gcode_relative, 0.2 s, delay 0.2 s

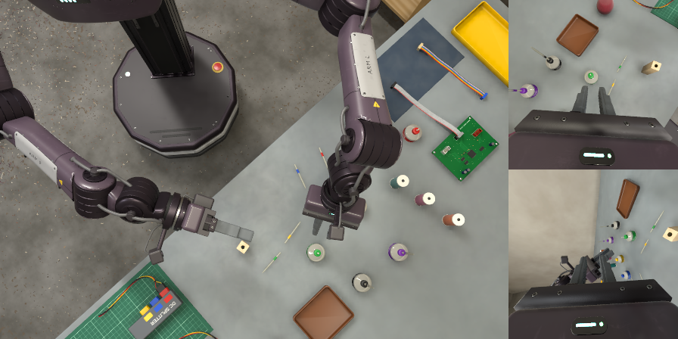R 611 264 214, 37 90 -24, -8 -23 -97, 24. L 617 431 117, 48 -11 -87, -36 -93 -7, 20. Camera 607 281 994, -15 1 -99, 8 100 0

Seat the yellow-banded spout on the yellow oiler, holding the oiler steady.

T2 G91 G1 X0.2 Y-18.0 Z-17.8 A-0.9 B1.8 C-7.0 S20.3
